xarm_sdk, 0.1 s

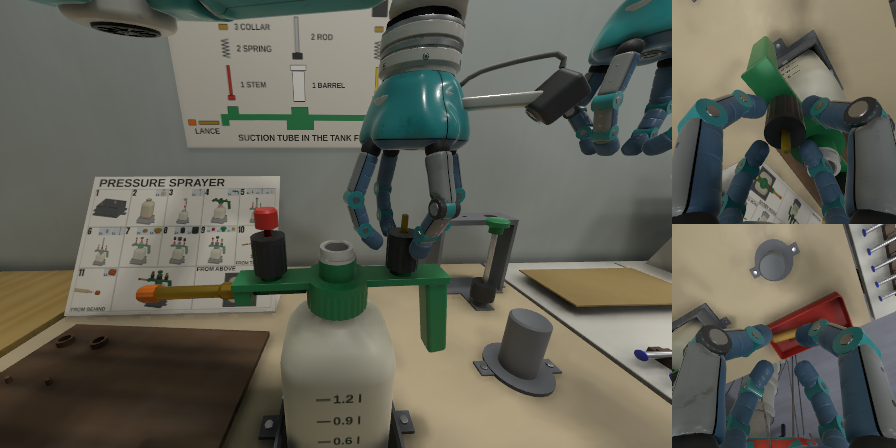R 502 -142 329, -1 0 -100, -76 -64 1, 29, tips 0 -21 123, 21 0 123, 0 21 123, -21 0 123. L 379 52 247, -1 0 -100, -81 -58 0, 39, tips 0 27 123, 26 0 123, 0 -26 123, -26 0 123. Base. Head 22 17. Camera 164 34 321, 89 35 -30, 37 -93 0
right.set_servo_cartesian([501.5, -141.7, 329.4, 179.6, 0.1, -49.9])
right.set_gripper_position(196)
right.move_thumb(0.0, -21.3, 123.3)
right.move_index(20.9, 0.0, 123.3)
right.move_middle(0.0, 21.2, 122.9)
right.move_ring(-20.9, 0.0, 123.4)
left.set_servo_cartesian([378.7, 52.5, 247.4, 179.8, 0.5, -54.5])
left.set_gripper_position(266)
left.move_thumb(0.0, 26.7, 123.2)
left.move_index(26.3, 0.0, 123.1)
left.move_middle(0.0, -26.2, 122.7)
left.move_ring(-26.1, 0.0, 123.1)
base.move(0.0, 0.0, 0.0)
head.move(21.6, 17.2)

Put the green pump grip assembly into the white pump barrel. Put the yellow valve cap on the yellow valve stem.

right.set_servo_cartesian([501.3, -141.6, 329.6, 179.6, 0.1, -49.9])
right.move_thumb(0.0, -20.9, 123.4)
right.move_index(21.1, 0.0, 123.5)
right.move_middle(0.0, 21.9, 123.0)
right.move_ring(-21.5, 0.0, 123.5)
left.set_servo_cartesian([378.8, 51.9, 268.5, 179.8, 0.5, -54.5])
left.set_gripper_position(264)
left.move_thumb(0.0, 26.6, 122.5)
left.move_index(26.4, 0.0, 123.0)
left.move_middle(0.0, -26.4, 122.6)
left.move_ring(-26.1, 0.0, 123.0)
